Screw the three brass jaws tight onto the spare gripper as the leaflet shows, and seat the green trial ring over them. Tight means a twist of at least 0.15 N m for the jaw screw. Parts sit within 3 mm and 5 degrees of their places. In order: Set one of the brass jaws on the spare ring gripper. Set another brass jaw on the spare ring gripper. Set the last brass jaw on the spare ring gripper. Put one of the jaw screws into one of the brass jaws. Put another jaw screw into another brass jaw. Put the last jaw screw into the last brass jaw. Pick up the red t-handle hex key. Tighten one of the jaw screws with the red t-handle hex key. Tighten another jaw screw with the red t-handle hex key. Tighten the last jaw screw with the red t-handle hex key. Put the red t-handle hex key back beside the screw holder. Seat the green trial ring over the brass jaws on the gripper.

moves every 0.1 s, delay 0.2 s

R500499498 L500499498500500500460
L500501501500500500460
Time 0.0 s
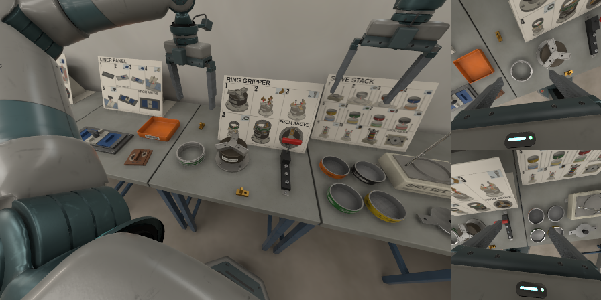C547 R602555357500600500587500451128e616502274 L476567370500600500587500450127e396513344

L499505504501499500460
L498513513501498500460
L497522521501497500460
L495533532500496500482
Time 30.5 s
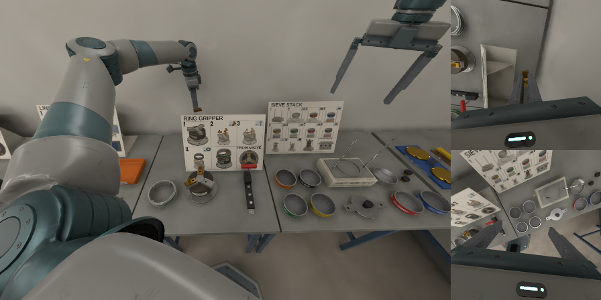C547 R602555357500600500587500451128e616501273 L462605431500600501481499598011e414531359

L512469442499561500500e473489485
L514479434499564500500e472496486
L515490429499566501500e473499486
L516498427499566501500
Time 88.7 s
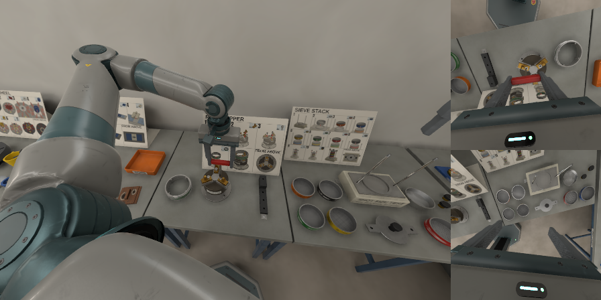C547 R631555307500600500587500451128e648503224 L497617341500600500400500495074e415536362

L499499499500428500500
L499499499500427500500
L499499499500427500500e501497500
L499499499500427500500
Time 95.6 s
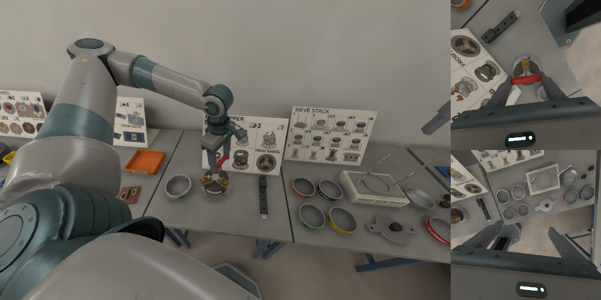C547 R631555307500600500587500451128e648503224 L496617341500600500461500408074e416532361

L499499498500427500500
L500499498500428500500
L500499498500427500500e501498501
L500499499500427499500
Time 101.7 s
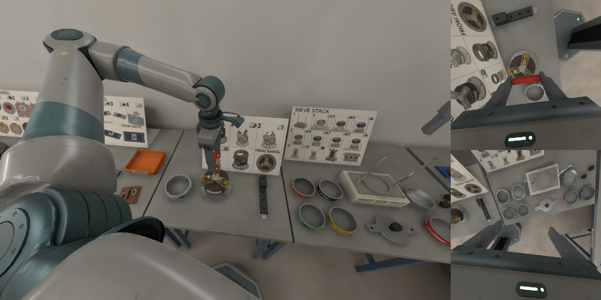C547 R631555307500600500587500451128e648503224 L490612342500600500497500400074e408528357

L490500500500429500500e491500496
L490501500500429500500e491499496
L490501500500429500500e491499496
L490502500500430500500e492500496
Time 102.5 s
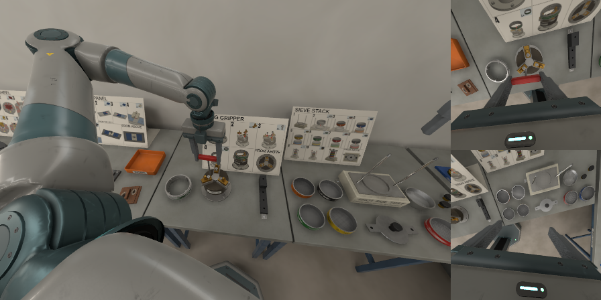C547 R631555307500600500587500451128e648503224 L484613342500600500600500498074e402528354

L498502499500471500500
L498501499500482500500
hold
hold
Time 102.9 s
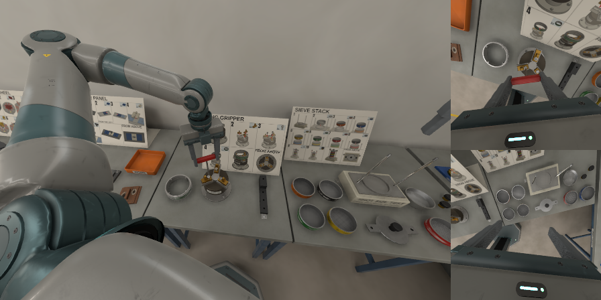C547 R631555307500600500587500451128e648503224 L483614343500600500591500541074e401528353

hold
hold
L499503499
L499506499
L499510499
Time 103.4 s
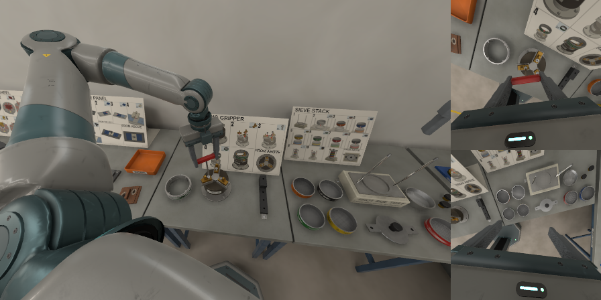C547 R631555307500600500587500451128e648503224 L483614343500600500589500545074e400528353

L499511499500503500500
L499508499500523500500
L500504499500545500500e502502502
L500501499500562500500e502501501
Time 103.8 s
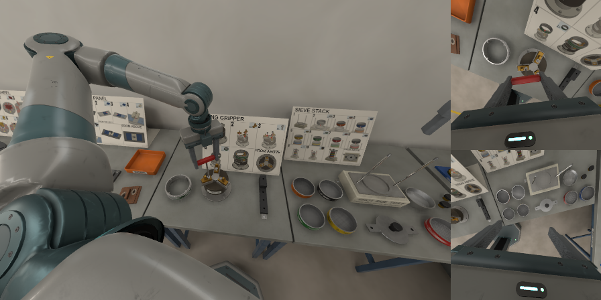C547 R631555307500600500587500451128e648503224 L482618343500600500590500544074e401530354

L500501499500570500500
L500501499500573500500
L500501499500574500500e502501501
L500501499500574500500
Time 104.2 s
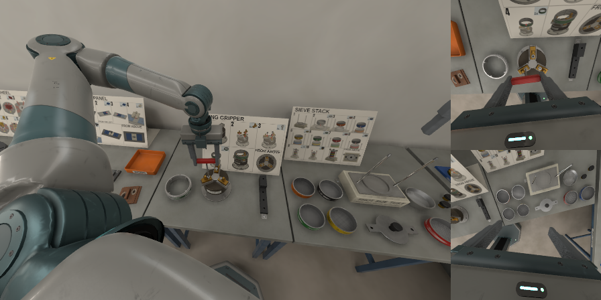C547 R631555307500600500587500451128e648503225 L482618343500600500598500479074e401530354

L500501499500574500500
L500501499500574500500
L500501499500574500500e502501501
L500501499500574500500
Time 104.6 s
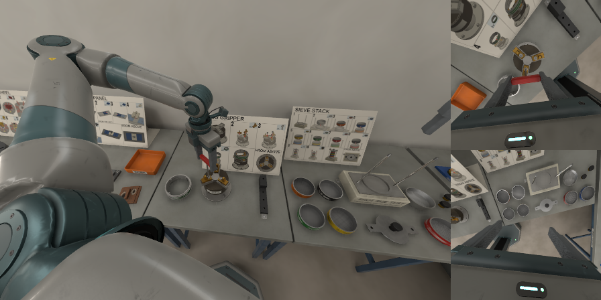C547 R631555307500600500587500451128e648503225 L483618343500600500541500409074e401531354

L500501498500574500500
L500501498500574500500
L500501498500574500500e501503502
L499501499500574500500
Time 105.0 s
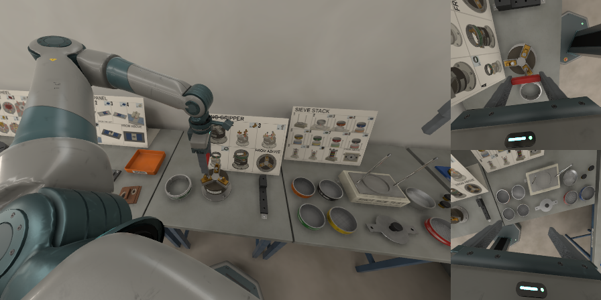C547 R631555307500600500587500451128e648503225 L483618343500600500471500404074e401531354

L499501499500574500500e501500501
L499501499500574500500
L499501499500574500500
L499501499500574500500e501503501
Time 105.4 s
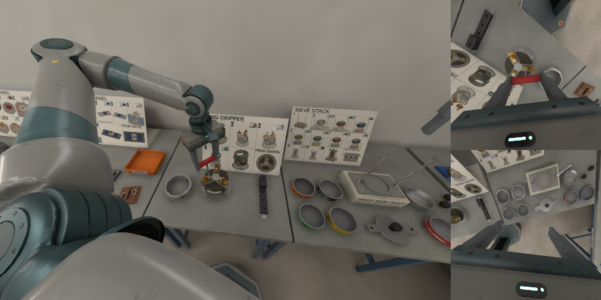C547 R631555307500600500587500451128e648503225 L483618343500600500406500467074e401532354

L499501499500574500500
L499501499500573500500e500500500
L499501499500573500500
L499501499500574500500
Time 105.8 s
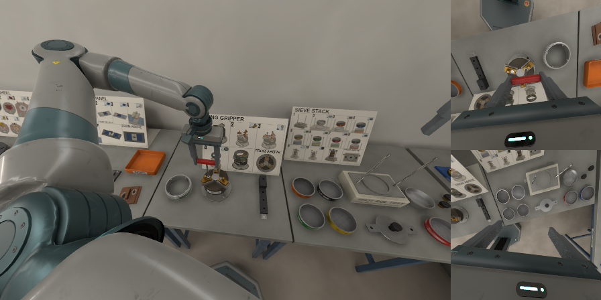C547 R631555307500600500587500451128e648503225 L483619343500600500412500547074e401533355

L499501499500570500500e500502501
L500501499500551500500
L500501499500529499500
hold
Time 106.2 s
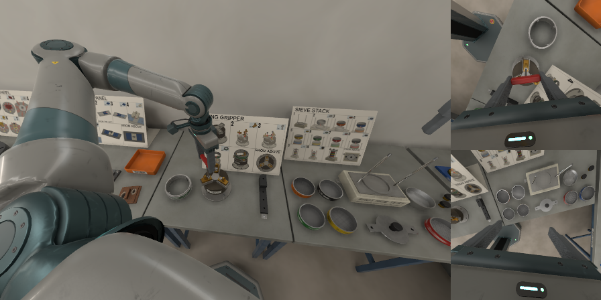C547 R631555307500600500587500451128e648503225 L482618343499600500462500593074e401533354

hold
hold
hold
L500496499500494500500
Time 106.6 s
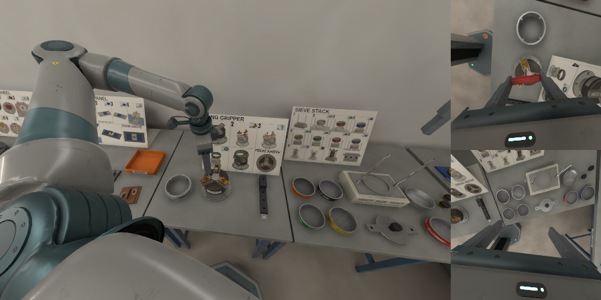C547 R631555307500600500587500451128e648503225 L483618343500600500478500598074e401533354

L500493499500485500500
L500492499500467499500
L500494499500449499500e500497499
L500497499500436499500e501495499
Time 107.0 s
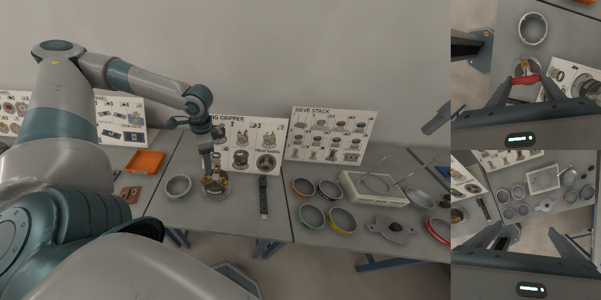C547 R631555307500600500587500451128e648503224 L483617343500600500458500591074e400532354

L500498499500430500500
L500499499500428500500
L500499499500428500500
L500499499500428500500e503497501
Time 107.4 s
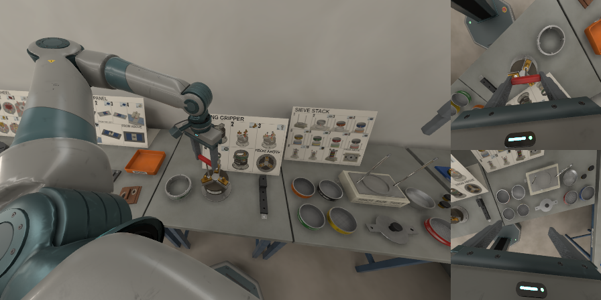C547 R631555307500600500587500451128e648503224 L483616343500600500410500545074e400531354

L500499499500428500500
L500499499500427500500
L500499499500427500500e503497501
L500499499500427500500
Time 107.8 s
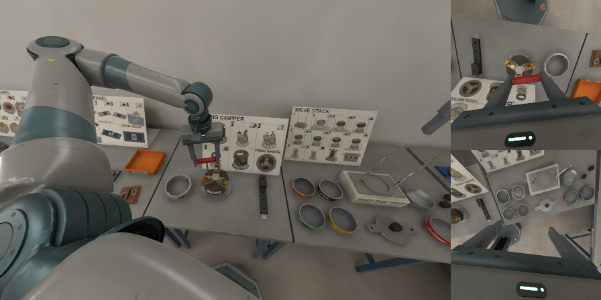C547 R631555307500600500587500451128e648503224 L483616343500600500406500466074e400531354

L500499499500428500500e503496501
L500499499500428500500
L499499500500428500500e502495500
L499499500500427500500
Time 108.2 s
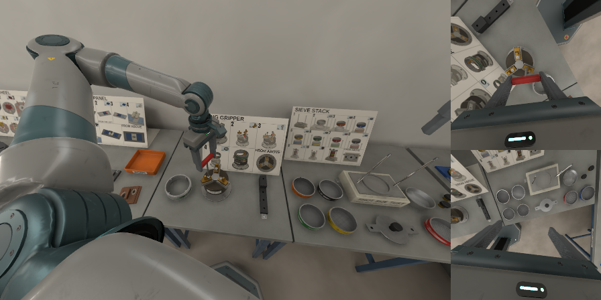C547 R631555307500600500587500451128e648503224 L483616343500600500461500408074e401530354

L499499499500427500500
L500499499500427499500e501498500
L499499499500427499500
L499499499500427499500
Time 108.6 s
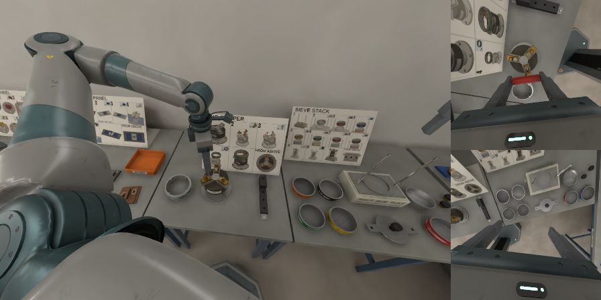C547 R631555307500600500587500451128e648503224 L483616343500600500541500409074e401529354

L499499499500428500500e502498501
L499499499500428500500
L500499499500428500500e503496501
L500499498500427499500
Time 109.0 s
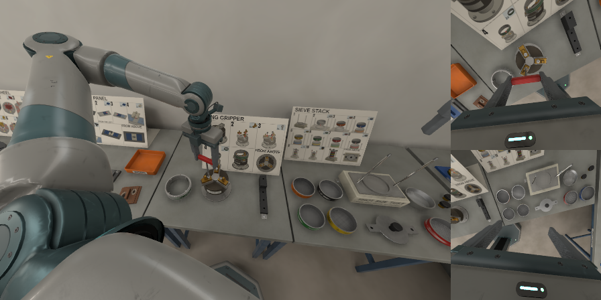C547 R631555307500600500587500451128e648503224 L483617343500600500597500477074e401528354

L500499498500427499500e502494499
L499499498500427499500
L499500499500431499500
L499504499500450500500
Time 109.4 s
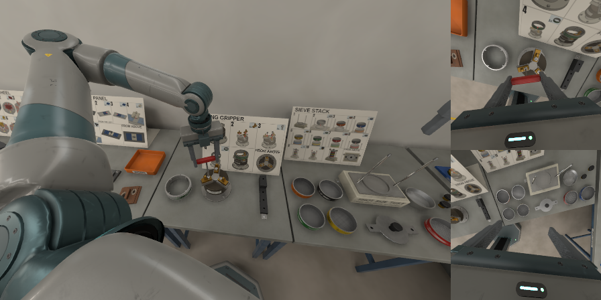C547 R631555307500600500587500451128e648503224 L483616343500600500588500547074e401527353

L500507499500476500500
L500507499500512500500e504502503
L500504499500542500500e503501502
L500501499500562500500e501500501
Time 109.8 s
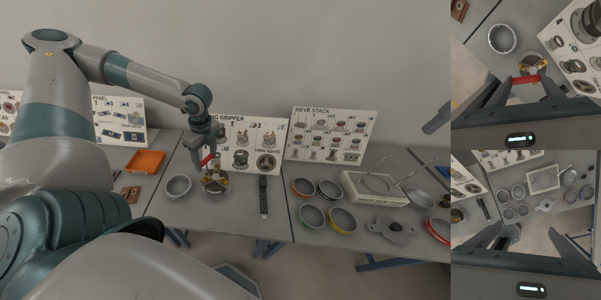C547 R631555307500600500587500451128e648503225 L482618343500600500565500576074e401528354

L500501500500571500500
L500501500500574500500
L500501500500575500500e501504502
L500501499500575500500
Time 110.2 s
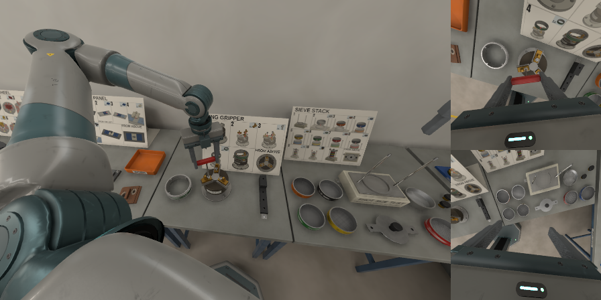C547 R631555307500600500587500451128e648503225 L482618343500600500599500514074e401528354

L500501499501575500500
L500501499501575500500e501502501
L500501499500575500500
L500501499500575500500
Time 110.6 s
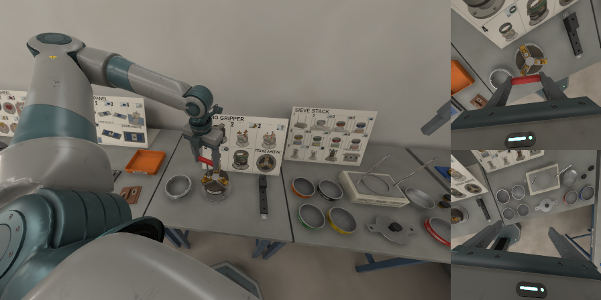C547 R631555307500600500587500451128e648503225 L483619343500600500577500436074e401529354

L500501499500575500500e502501501
L500501499500575500500
L500501499500575500500
L500501499501575500500e501501501
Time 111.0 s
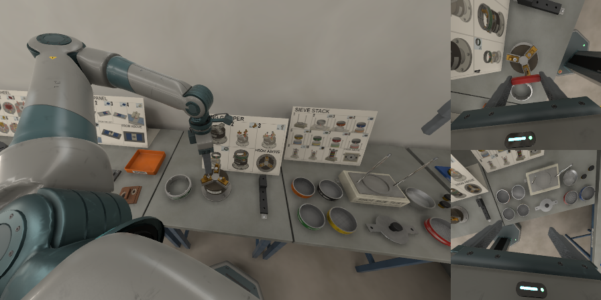C547 R631555307500600500587500451128e648503225 L483618343500600500504500400074e401529354

L500501499500575500500
L500501499500575500500
L500501499500575500500e500504502
L499501499500575499500
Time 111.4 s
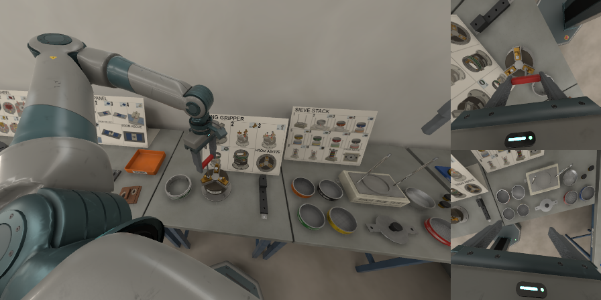C547 R631555307500600500587500451128e648503225 L483618343499600500421499438074e402530354

L499501499500575499500e499502500
L499501499501575499500
L499501499501575500500
L500501499501575500500e501502501
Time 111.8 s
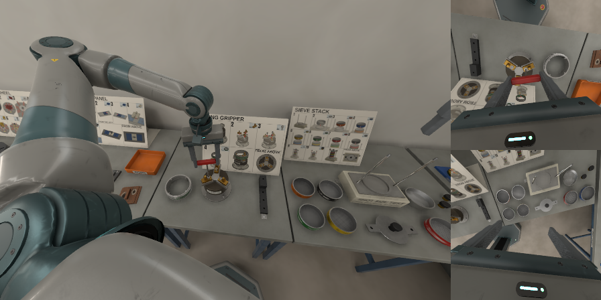C547 R631555307500600500587500451128e648503225 L483619343500600500400500506074e401531354

L500501499500575500500
L499501500500575500500
L499501500500571500500e499502500
L499501500500552499500
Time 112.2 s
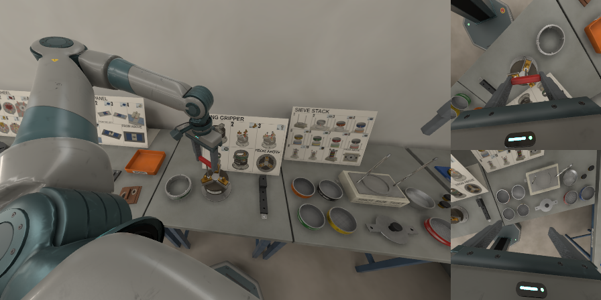C547 R631555307500600500587500451128e648503225 L483619343499600500438500578074e401531355

hold
hold
hold
hold
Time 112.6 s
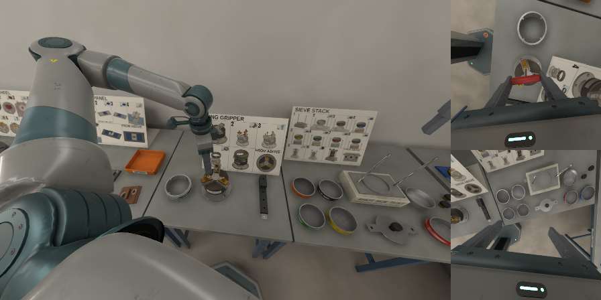C547 R631555307500600500587500451128e648503225 L482618343500600500478500598074e401531354

hold
L500496499501495500500
L500493499501486500500
L500492499500467500500
L500494499500449499500e501496499
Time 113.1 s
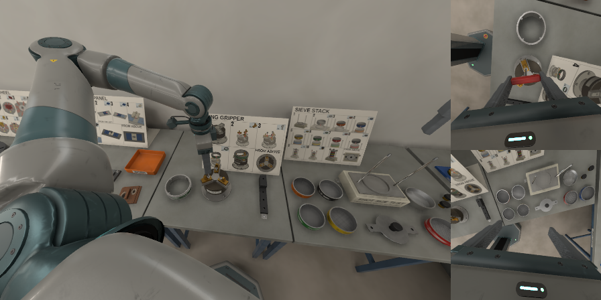C547 R631555307500600500587500451128e648503225 L482618343500600500476500597074e401531354

L500497498500436499500e502497500
L500498498500430500500
L500499499500428500500e503496501
L500499499500428500500
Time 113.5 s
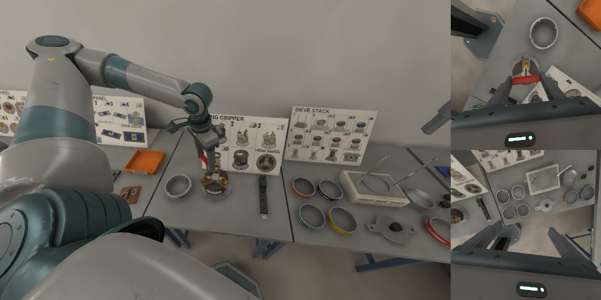C547 R631555307500600500587500451128e648503224 L483617343500600500428500569074e400530354

L500499500500428500500
L500499499500428500500e503497501
L500499499500427500500
L500499499500427500500e503494500
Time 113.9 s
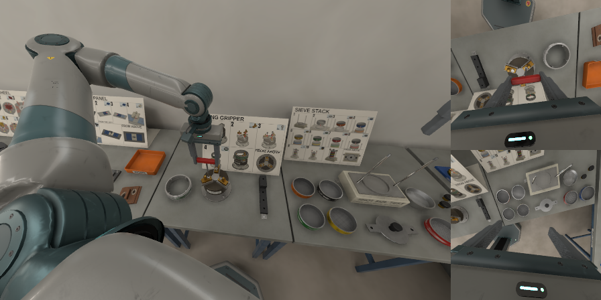C547 R631555307500600500587500451128e648503224 L483617343500600500400500496074e401530354

L500499499500427500500
L500499499500427500500
L500499500500428500500e502498501
L500499500500428500500
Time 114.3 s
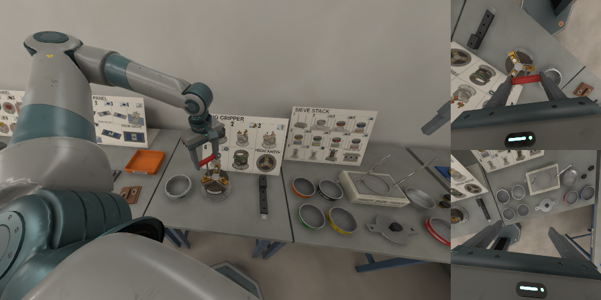C547 R631555307500600500587500451128e648503224 L483617343500600500435500424074e401528353

L500499500500428500500e502496501
L499499499500427500500
L499499499500427500500
L499499499500427500500e501497500
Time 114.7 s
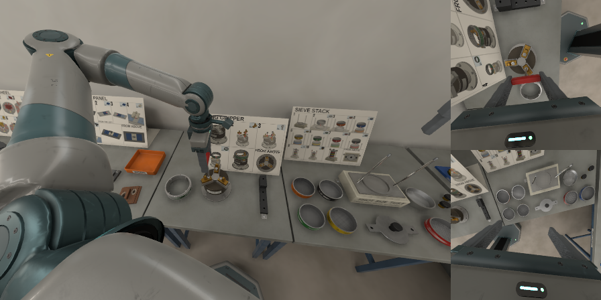C547 R631555307500600500587500451128e648503224 L483617343500600500511500401074e401527353

L499499499500427500500
L499499499500427500500e502495500
L499499498500427499500
L499499499500428499500
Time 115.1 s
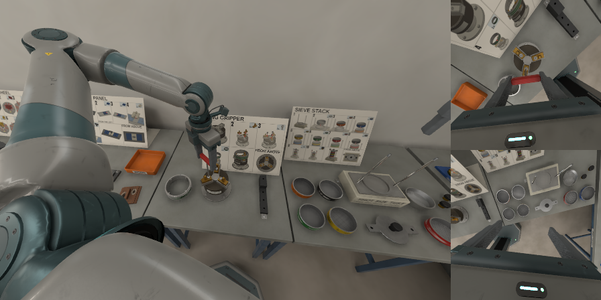C547 R631555307500600500587500451128e648503224 L483617343500600500580500440074e402527353

L500499499500428499500e501496499
L500499499500428500500
L500499498500427500500
L499500498500431500500
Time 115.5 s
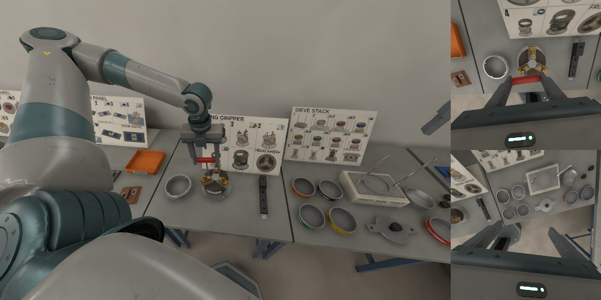C547 R631555307500600500587500451128e648503224 L483617343500600500596500528074e401525353

L499504498500450500500
L499507499500476500500e501511504
L500507499500512500500e500512504
L500504499500542500500
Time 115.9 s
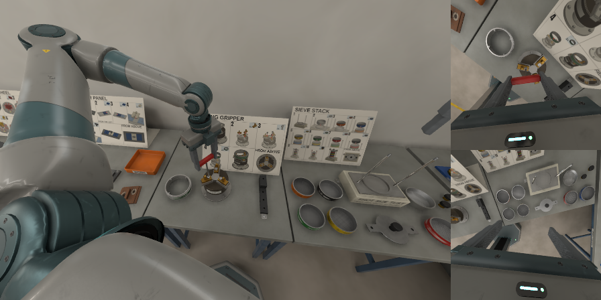C547 R631555307500600500587500451128e648503224 L482618343500600500563500578074e402526353

L500502499500562500500
L500501500500571500500
L500501500500574500500e500504502
L500501500500575500500
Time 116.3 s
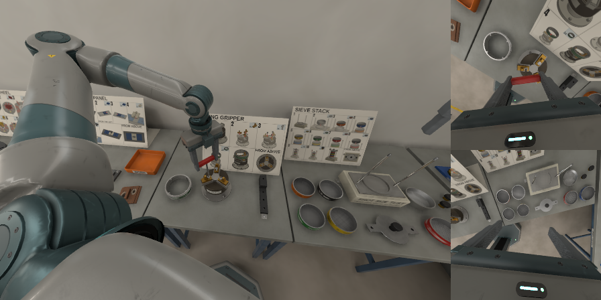C547 R631555307500600500587500451128e648503225 L482618343499600500594501533074e401529354

L500501499500575499500e501499500
L500501499500575500500
L500501499501575500500
L500501499501575500500
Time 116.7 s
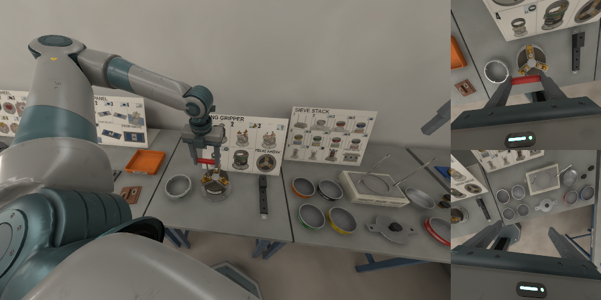C547 R631555307500600500587500451128e648504225 L483619343500600500593500462074e401530354

L500501499500575500500e501504502
L500501499500575500500
L500501499500575500500e502500501
L500501499500575500500
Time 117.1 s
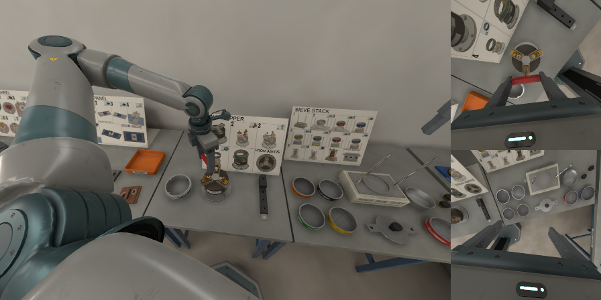C547 R631555307500600500587500451128e648503225 L483619343500600500534500406074e401531354

L500501499500575500500
L500501499501575500500e502501501
L500501499501575500500
L500501499501575499500
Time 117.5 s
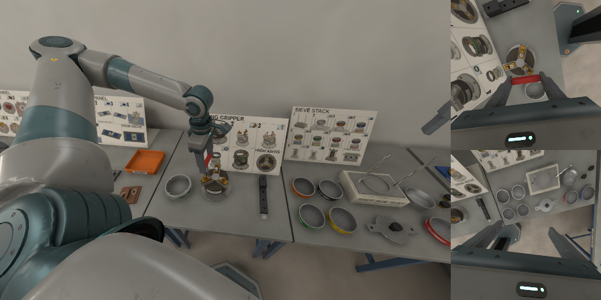C547 R631555307500600500587500451128e648503225 L483619343500600500453499412074e401531355

L500501499500575500500e500503502
L499501499500575500500
L499501499500575500500e500502501
L499501499500575499500
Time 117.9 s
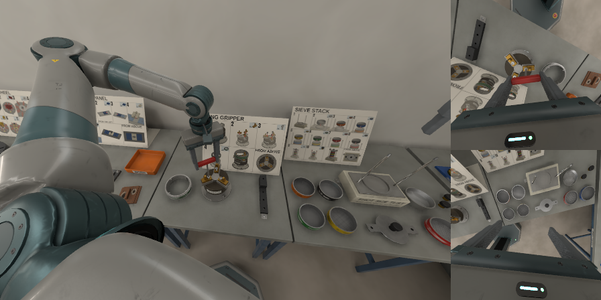C547 R631555307500600500587500451128e648503225 L483619343499600500401499486074e401532355

L499501499500575499500e500500499
L499501499500575499500
L500501499501575500500
L500501499501571500500
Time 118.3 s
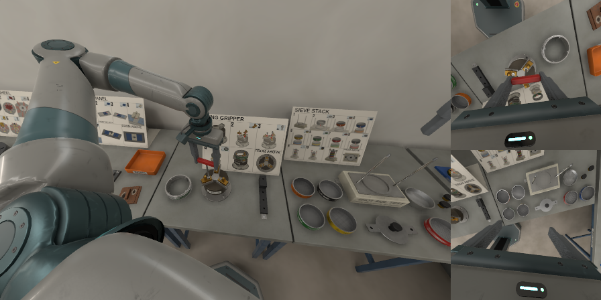C547 R631555307500600500587500451128e648503225 L483619343500600500423500564074e401532354

L500501499500552500500
hold
hold
hold
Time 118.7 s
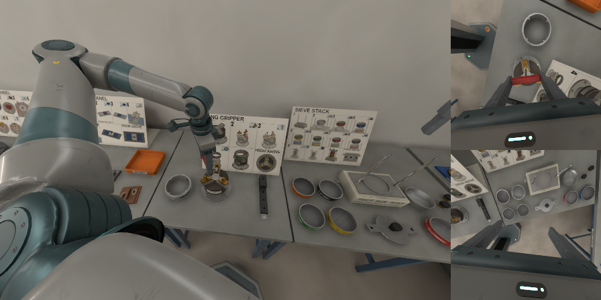C547 R631555307500600500587500451128e648503225 L483619343499600500476500597074e401533355

hold
hold
L500496499500495499500
L500493499500486499500e499494498
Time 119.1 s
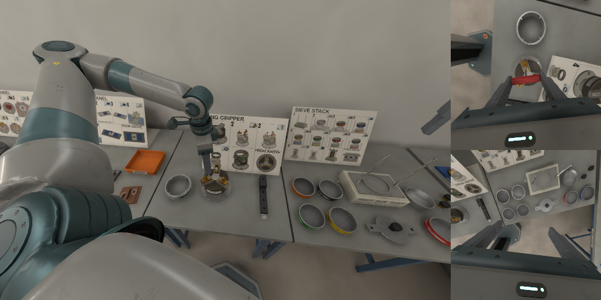C547 R631555307500600500587500451128e648503225 L483619343499600500478500598074e401533355

L500492499500467499500e500493498
L500494499500449499500e501492498
L500496498500436500500e502495500
L500498499500430500500
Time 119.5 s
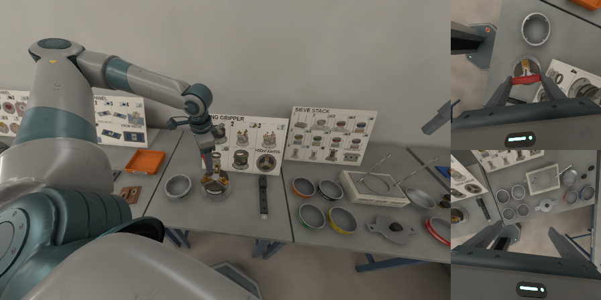C547 R631555307500600500587500451128e648503224 L483617343500600500451500587074e400531354

L500499499500428500500
L500499499500428500500e503497501
L500499499500428500500
L500499499500428500500
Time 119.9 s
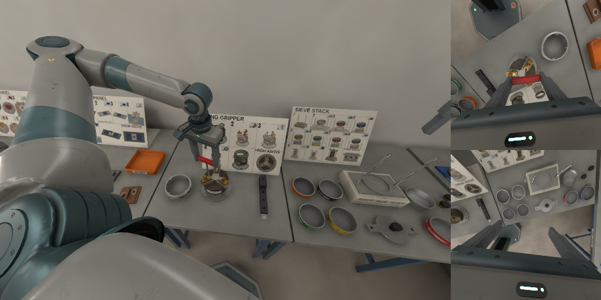C547 R631555307500600500587500451128e648503224 L483617343500600500403500526074e400531354

L500499499500427500500
L500499499500427500500e503497501
L500499499500427500500
L500499499500427500500
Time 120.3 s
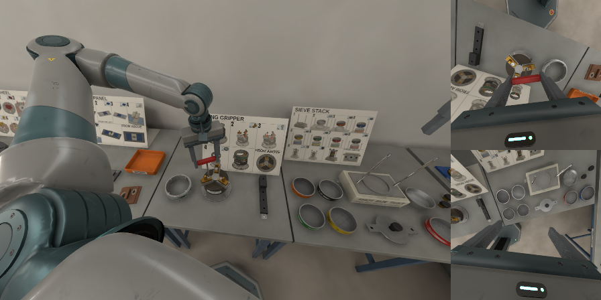C547 R631555307500600500587500451128e648503224 L483617343500600500421500439074e401530354

L500499499500427500500e503497501
L500499500500428500500
L499499500500428500500e502495500
L499499499500428500500
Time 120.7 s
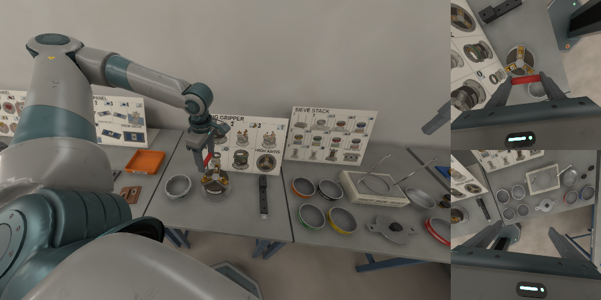C547 R631555307500600500587500451128e648503224 L483617343500600500491500400074e401529354

L499499499500427499500
L499499499500427499500e501498500
L499499499500427499500
L499499499499427500500e502495500
